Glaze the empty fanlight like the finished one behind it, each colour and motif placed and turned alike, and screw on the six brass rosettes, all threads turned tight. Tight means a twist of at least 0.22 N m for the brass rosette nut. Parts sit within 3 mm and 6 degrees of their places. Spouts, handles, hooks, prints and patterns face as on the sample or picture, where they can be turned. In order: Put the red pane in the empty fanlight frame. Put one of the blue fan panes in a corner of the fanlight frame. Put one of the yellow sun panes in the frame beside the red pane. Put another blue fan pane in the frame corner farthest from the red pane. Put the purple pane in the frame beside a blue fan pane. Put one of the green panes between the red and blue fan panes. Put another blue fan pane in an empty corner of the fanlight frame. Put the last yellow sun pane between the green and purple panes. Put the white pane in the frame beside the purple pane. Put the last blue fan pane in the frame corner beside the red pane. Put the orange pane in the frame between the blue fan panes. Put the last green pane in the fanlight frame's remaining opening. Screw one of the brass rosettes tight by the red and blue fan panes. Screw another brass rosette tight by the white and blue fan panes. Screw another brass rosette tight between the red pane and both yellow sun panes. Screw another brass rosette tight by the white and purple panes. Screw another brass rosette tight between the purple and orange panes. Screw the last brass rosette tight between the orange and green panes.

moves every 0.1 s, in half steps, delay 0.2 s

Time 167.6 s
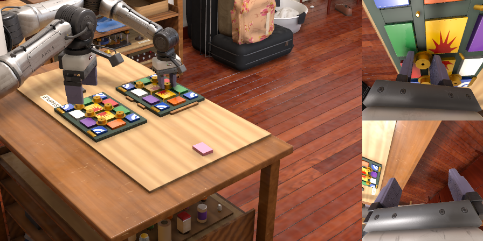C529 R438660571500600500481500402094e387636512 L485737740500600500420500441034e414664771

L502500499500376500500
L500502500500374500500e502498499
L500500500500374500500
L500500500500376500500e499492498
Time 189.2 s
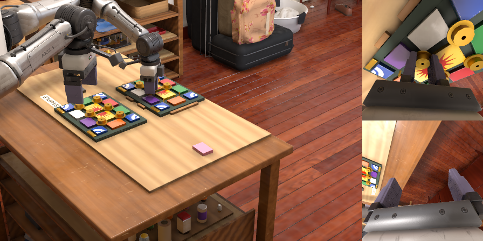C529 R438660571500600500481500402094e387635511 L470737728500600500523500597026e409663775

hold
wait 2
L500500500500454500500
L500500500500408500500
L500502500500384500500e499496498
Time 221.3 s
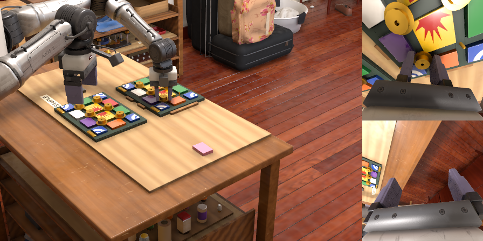C529 R438660571500600500481500402094e387636512 L482737714500600500597500524033e424659762

L500500500500500500500
hold
hold
hold
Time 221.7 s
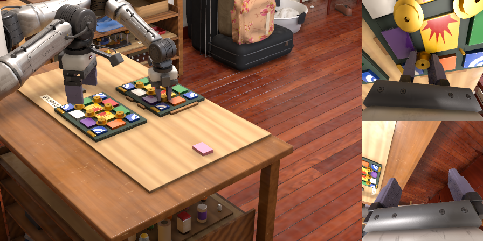C529 R438660571500600500481500402094e387636512 L482737714500600500597500526026e424659762

L502500499499546498500
L502500499499590498500e500500500
L500500500500616500500
L500500500500622500500
L500500500500624500500e500500500
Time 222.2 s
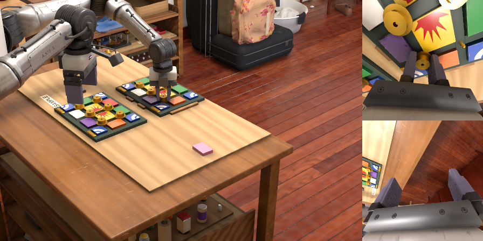C529 R438660571500600500481500402094e387636512 L482737714500600500599500485026e424660762

L500500500500624500500
L500500500500626500500
L498500501500626500500e500500500
L498500501500626500500
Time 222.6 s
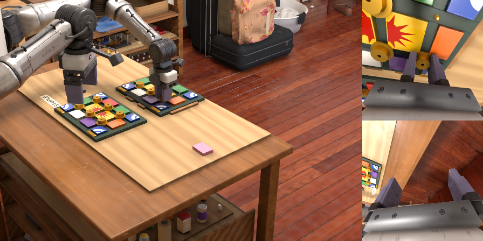C529 R438660571500600500481500402094e387636512 L482737714500600500550500414026e424660762

L498500501500624500500
L498500501500624500500e500500500
L498500501500626500500
L498500501500626500500
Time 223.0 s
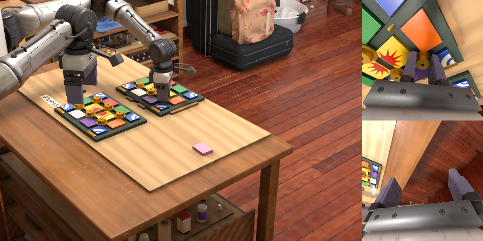C529 R438660571500600500481500402094e387636512 L482737714500600500464500407026e424661762

L499500503500626500500e500500500
L499500503500626500500
L499500503500624500500
L499500503500624500500e500500500
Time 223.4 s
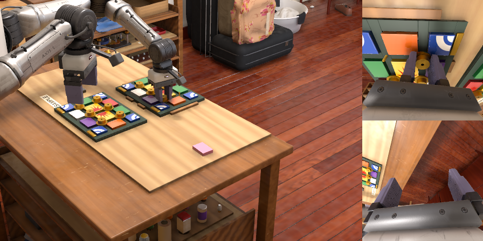C529 R438660571500600500481500402094e387636512 L482737714500600500404500471026e423661763

L499498503500624500500
L500498504500626500500
L502498503502626499500e502504499
L502498503502626499500
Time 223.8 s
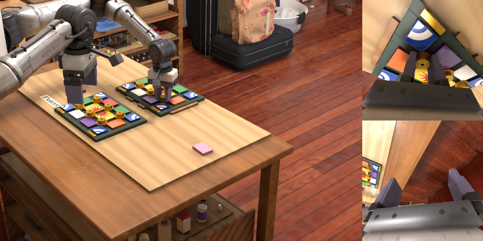C529 R438660571500600500481500402094e387636512 L482737714500600500417500556026e423662763

L502498503500622500500e498496501
L501498502500612500500
L501498502500596500510
L503498501500558500508
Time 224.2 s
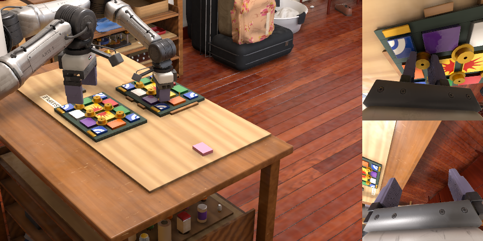C529 R438660571500600500481500402094e387636512 L482737714500600500491500600026e423662763

L503498501500522500500
hold
hold
L500500500
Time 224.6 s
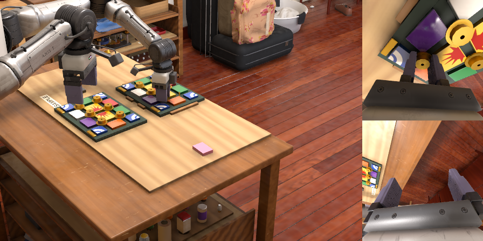C529 R438660571500600500481500402094e387636512 L482737714500600500526500596031e423662763

hold
hold
hold
L500500500500456500500e498496501
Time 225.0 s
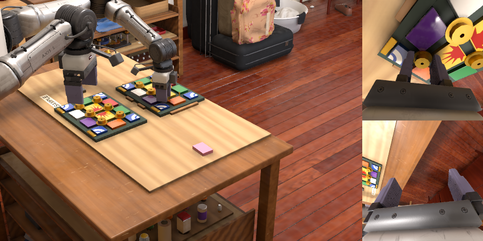C529 R438660571500600500481500402094e387636512 L482737714500600500526500597034e423662763

L500500500500410500500
L500500500500384500500e498496501
L500500500500378500500
L500500500500376500500e500496500
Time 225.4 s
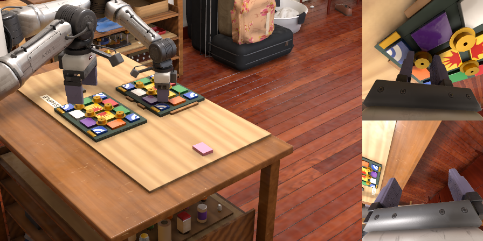C529 R438660571500600500481500402094e387636512 L482737714500600500486500599034e423662763

L500500500500374500500
L500500500502374499500e500498500
L500500500500374500500
L500500500500376500500e502492496
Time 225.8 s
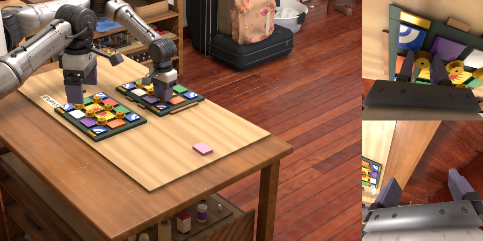C529 R438660571500600500481500402094e387636511 L482737714500600500414500551034e423662763

L500500500500376500500
L500498500500376500500
L500498500500374500500e500496500
L500502500500374500500
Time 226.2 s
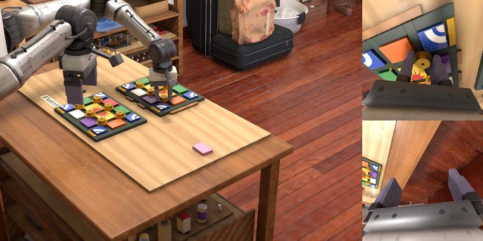C529 R438660571500600500481500402094e387637512 L482737714500600500407500464034e423661763

L502500499500374500500
L500502500500376500500e500500500
L500500500500376500500
L500500500500376500500e500496500
